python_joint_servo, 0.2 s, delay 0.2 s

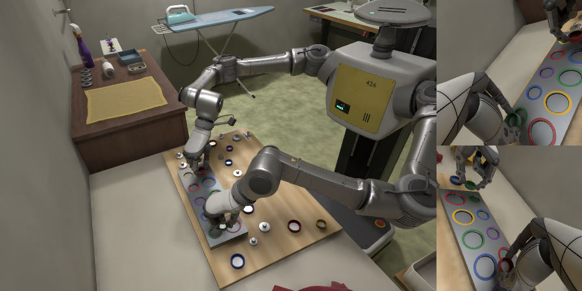R joints 76 51 -60 80 -106 63 -158, 733 -132 80, -1 0 -100, 92 39 -1, 14, tips 15 29 134, 16 70 135, 7 48 68, -11 46 61. L joints 72 38 -52 82 66 -68 18, 793 90 79, -1 0 -100, -80 60 1, 14, tips 15 -28 134, 16 -69 135, 7 -48 68, -11 -46 60. Torso joints 546. Base. Camera 1003 483 713, -38 -68 -62, -84 53 -7
right.servo_j([1.324, 0.897, -1.055, 1.393, -1.844, 1.093, -2.754])
right.gripper.move(0.014)
right.move_thumb(0.015, 0.029, 0.134)
right.move_index(0.016, 0.070, 0.135)
right.move_middle(0.007, 0.048, 0.068)
right.move_ring(-0.011, 0.046, 0.061)
left.servo_j([1.251, 0.656, -0.912, 1.427, 1.156, -1.183, 0.314])
left.gripper.move(0.014)
left.move_thumb(0.015, -0.028, 0.134)
left.move_index(0.016, -0.069, 0.135)
left.move_middle(0.007, -0.048, 0.068)
left.move_ring(-0.011, -0.046, 0.060)
torso.move(0.546)
base.move(0.000, 0.000, 0.000)

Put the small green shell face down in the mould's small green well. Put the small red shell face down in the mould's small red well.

right.servo_j([1.361, 0.798, -1.066, 1.207, -1.863, 1.073, -2.793])
right.gripper.move(0.000)
right.move_thumb(0.016, 0.039, 0.131)
right.move_index(0.018, 0.060, 0.132)
left.servo_j([1.286, 0.598, -0.913, 1.310, 1.202, -1.153, 0.196])
left.gripper.move(0.000)
left.move_thumb(0.016, -0.039, 0.131)
left.move_index(0.019, -0.059, 0.132)
left.move_ring(-0.011, -0.046, 0.061)
